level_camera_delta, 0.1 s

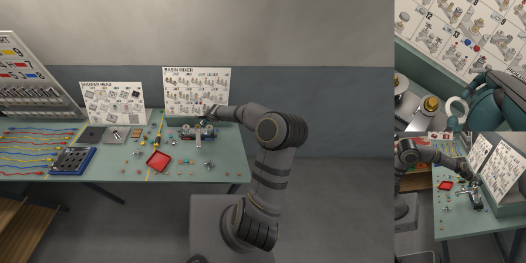R 36 582 558, -24 97 2, 8 0 100, 19, tips 14 16 91, 14 60 92, 5 37 55. Base. Head 0 50. Camera 1527, 0 77 64, 100 0 0

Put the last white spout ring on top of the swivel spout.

R468507508500493505485t499503499i501496498m500500500 B500500500
